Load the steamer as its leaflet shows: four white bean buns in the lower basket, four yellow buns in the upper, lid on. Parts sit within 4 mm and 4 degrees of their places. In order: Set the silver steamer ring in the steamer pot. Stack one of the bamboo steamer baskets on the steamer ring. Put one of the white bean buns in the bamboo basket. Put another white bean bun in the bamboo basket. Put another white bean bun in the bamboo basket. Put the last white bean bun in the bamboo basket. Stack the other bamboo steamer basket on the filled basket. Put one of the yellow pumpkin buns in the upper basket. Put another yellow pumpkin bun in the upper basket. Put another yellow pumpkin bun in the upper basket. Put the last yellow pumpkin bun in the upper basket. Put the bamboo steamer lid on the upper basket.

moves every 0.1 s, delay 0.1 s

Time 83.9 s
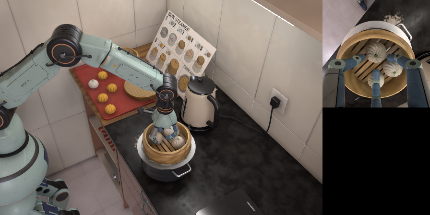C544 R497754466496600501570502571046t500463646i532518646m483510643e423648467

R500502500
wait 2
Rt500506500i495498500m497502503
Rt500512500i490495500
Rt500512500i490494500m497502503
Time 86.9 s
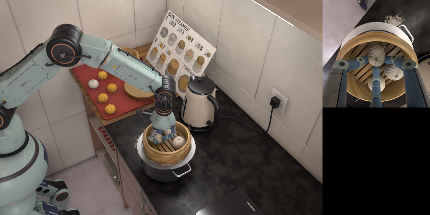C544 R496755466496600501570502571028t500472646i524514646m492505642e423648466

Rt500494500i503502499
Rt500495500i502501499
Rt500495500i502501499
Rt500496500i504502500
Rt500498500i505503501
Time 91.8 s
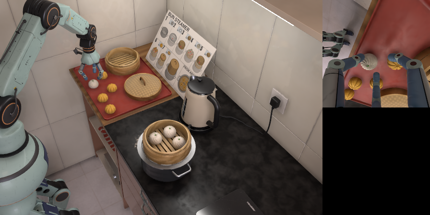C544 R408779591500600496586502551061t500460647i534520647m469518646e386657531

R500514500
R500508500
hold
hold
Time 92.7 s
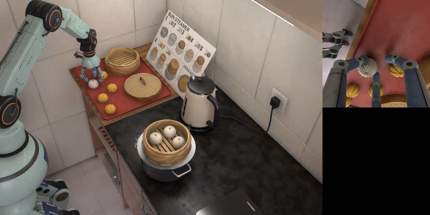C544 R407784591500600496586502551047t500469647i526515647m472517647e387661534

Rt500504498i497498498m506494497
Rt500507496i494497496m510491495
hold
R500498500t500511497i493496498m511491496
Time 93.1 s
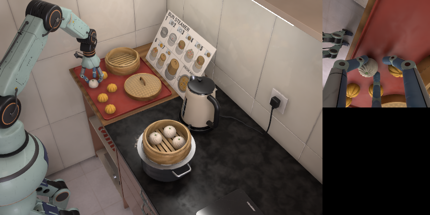C544 R407784591500600496586502551040t500470647i520512644m474517646e387661534

R503486496t500510497m510490496
R507474491
R514470480500501501500m508489496
R521473470
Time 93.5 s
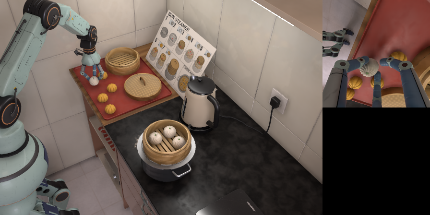C544 R409777588500600496586502550034t500472646i515509643m476517646e387656531

R527479464499502501500
R529483461m506489497
R530485459498502500500
R529486459498503500500
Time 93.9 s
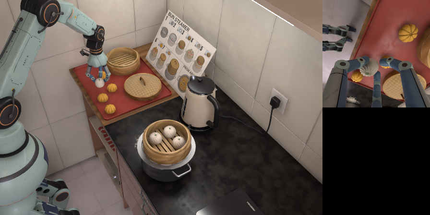C544 R421767571499600496588503548033t500473646i515509643m476516646e391646519

R529487459499503500500
R529487459499502500500
R530486459499502500500
R530486459500503500500
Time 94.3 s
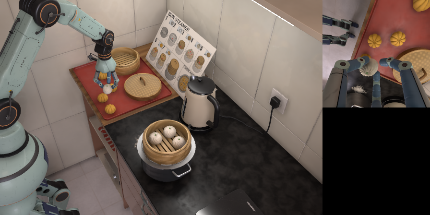C544 R434761553498600495589504545032t500473646i515509643m476515646e395640508

R530486459500503500500
R529487459499502500500
R529487459499502500500
R529486460499503499500
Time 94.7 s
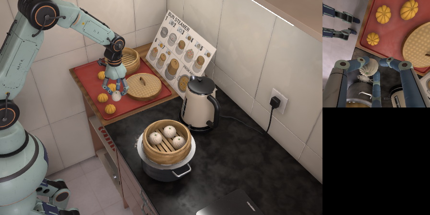C544 R447756535498600496591504541032t500473646i515509643m476515646e398635497

R530486459499503499500
R530486459499503500500
R530486459499503500500
R529487459499503500500
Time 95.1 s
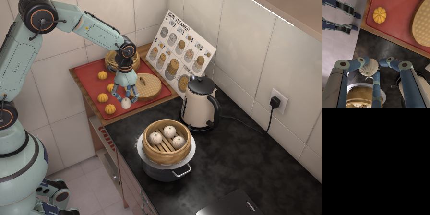C544 R460749516498600495593504537032t500473646i515509643m476515646e400633488

R530487459499503500500
R529487459499502500500
R530486458499502500500
R530486459500503500500
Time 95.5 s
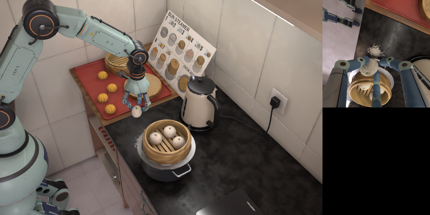C544 R473743498497600495594504534032t500473646i515509643m476515646e404633481

R529486460500503499500
R529487460499502499500
R529487459499502499500
R529489459500502498500m506490497
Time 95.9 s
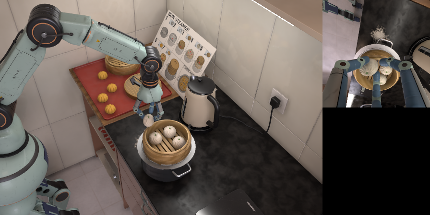C544 R486737479498600495595504530032t500473646i515509643m476515646e409635474

R529494460499502497500
R526500463499502498500
R519511474
R512519484500501501500
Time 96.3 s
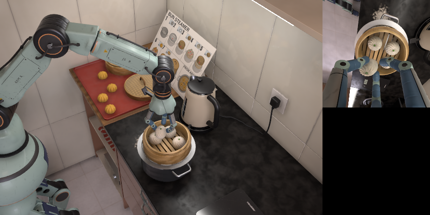C544 R498736462500600495596501527032t500473646i515509643m475514646e416640467

R505514493
R501505499
hold
hold
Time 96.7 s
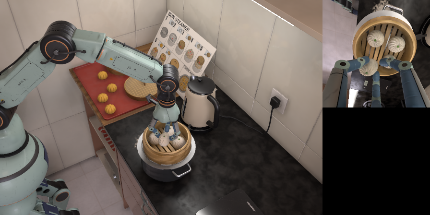C544 R499741460499600496596503527032t500473646i515509643m475514646e420644465

hold
R501511501
R502522501
R501527501
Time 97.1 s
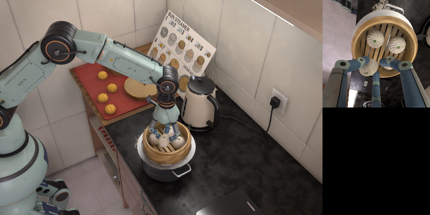C544 R500744460499600495596502527032t500473646i515509643m475514646e420644465

R500525501
R500519501
R500514500
R500507500
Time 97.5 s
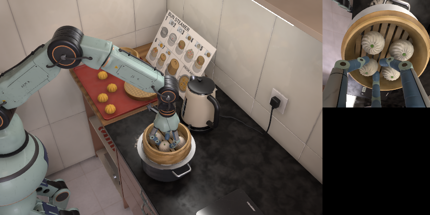C544 R500754460499600495596503527032t500473646i515509643m475514646e424649465

hold
hold
R500500500
hold
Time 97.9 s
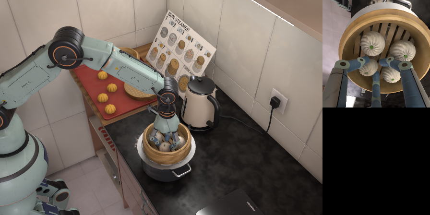C544 R500755460499600495596502527032t500473646i515509643m475514646e425649465

hold
Rt500495500m497502500
R500500500501499500500t500496499m498501499
Rm498501499
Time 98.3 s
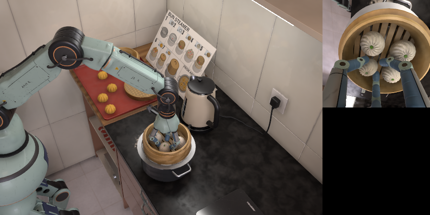C544 R500755460499600495596502527034t500471646i515509643m474514646e425649465

R500500500500500500500t500496499m497502499
R500500500t500494500m496502500
Rt500495501m495503501
hold
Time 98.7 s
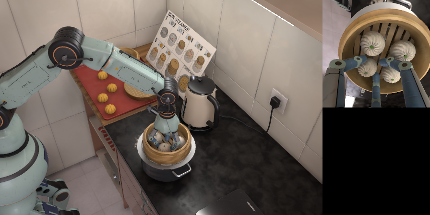C544 R500755460499600496596502527041t500465645i515509643m471516645e425649465

Rm497502501
Rt500499501
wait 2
R499484501500501498500
R497469505501501496500
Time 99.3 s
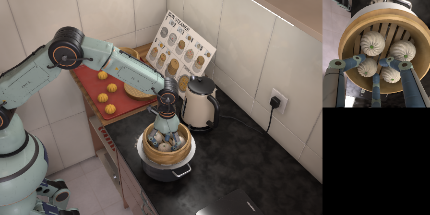C544 R500755460499600496596502527045t500463647i515509643m468518646e425649465

R490465516503501495500
R484471528505501496500
R479483538507502497500
R475495545508503498500
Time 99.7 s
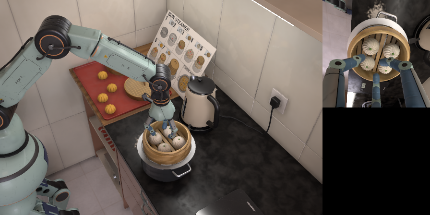C544 R496742467506600500597495525045t500463647i515509643m467519646e415639467

R474504546509503498500
R475508546510504497500
R475509546510505497500
R474509547510506497500
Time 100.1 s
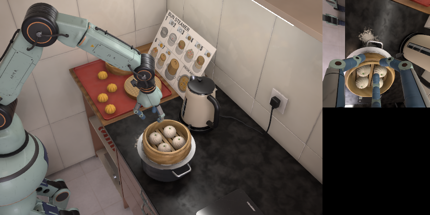C544 R486742488510599512597487519045t500463647i515509643m468519646e406633472

R474510548510507496500
R474509547509507496500
R474509547509508497500
R474509547508508497500
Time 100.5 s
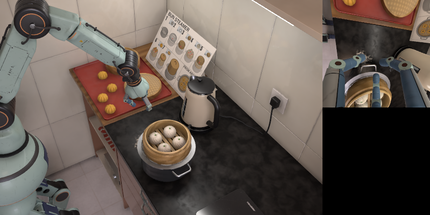C544 R475746509518596523598480507045t500463647i515509643m468519646e399629477

R475510547507507496500
R474509548506505496500
R474509547505504496500
R474509547505504495500
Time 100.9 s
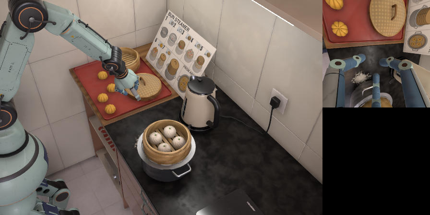C544 R465749527525592530597475495045t500463647i515509643m468519646e395628484

R474509548505503495500
R474508548505503496500
R474508548506503496500
R474507550507503496500
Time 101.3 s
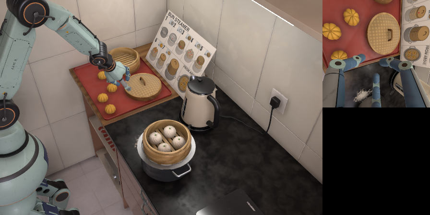C544 R453754550534587535594468487045t500463647i515509643m468519646e392630493

R474507550507502496500
R475507549508502496500
R474508549509502496500
R474508549509502497500
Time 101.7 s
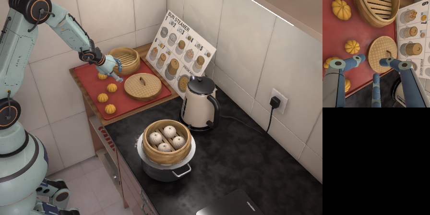C544 R442758572542581541591464479045t500463647i515509643m468519646e390635505

R474509549509502497500
R474510548509503497500
R475511546508504498500
R478512543508504498500
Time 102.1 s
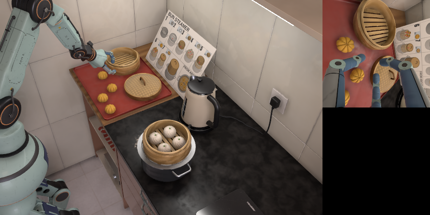C544 R431762593547573549588463471045t500463647i515509643m468519646e385642518

R483515536506504498500
R488517527504504498500
R494511514
hold
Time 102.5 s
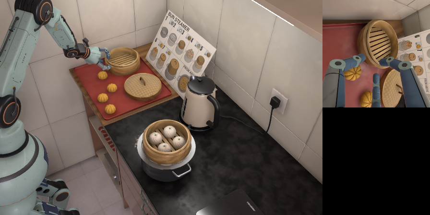C544 R424768609553567552585463462045t500463647i515509643m468519646e381652530

hold
hold
hold
R502510500t500498500i519511504m499501501
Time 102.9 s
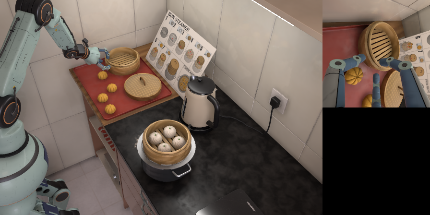C544 R423769610553567552584463462045t500463647i515509643m468519646e381653531

R504519499
R505523501m499501500
R504521502
R503518502
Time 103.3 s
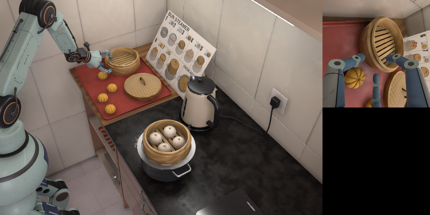C544 R425775610553567552584463462060t500461647i531518647m466519647e382658534

R502514502
R501508501
hold
hold
